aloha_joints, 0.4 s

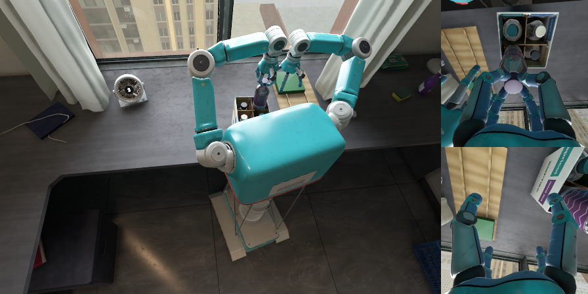R joints 95 66 -56 123 116 -102 37, 339 -202 1077, 0 -1 -100, 70 72 -1, 126, tips 0 -71 123, 71 0 123, 0 71 123, -71 0 123. L joints 124 23 -68 87 -59 96 -147, 311 -63 1139, 1 -1 -100, -47 88 -1, 23, tips 0 15 122, 17 0 122, 0 -21 122, -19 0 122. Torso joints 394. Base. Camera -351 424 1930, 46 -21 -87, -35 -94 4
[2.166, 0.405, -1.188, 1.521, -1.026, 1.671, -2.573, 0.19, 0.000, 0.015, 0.122, 0.017, 0.000, 0.122, 0.000, -0.021, 0.122, -0.019, 0.000, 0.122, 1.666, 1.150, -0.980, 2.144, 2.023, -1.779, 0.641, 1.00, 0.000, -0.071, 0.123, 0.071, 0.000, 0.123, 0.000, 0.071, 0.123, -0.071, 0.000, 0.123, 0.394, 0.000, 0.000, 0.000]

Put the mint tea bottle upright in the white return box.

[2.042, 0.380, -1.291, 1.686, -1.154, 1.504, -2.492, 0.07, 0.000, 0.000, 0.114, -0.019, -0.008, 0.093, 0.001, 0.016, 0.095, 0.016, -0.008, 0.096, 1.664, 1.150, -0.981, 2.145, 2.021, -1.778, 0.641, 1.00, 0.000, -0.071, 0.123, 0.072, 0.000, 0.122, 0.000, 0.071, 0.123, -0.071, 0.000, 0.123, 0.395, 0.000, 0.000, 0.000]
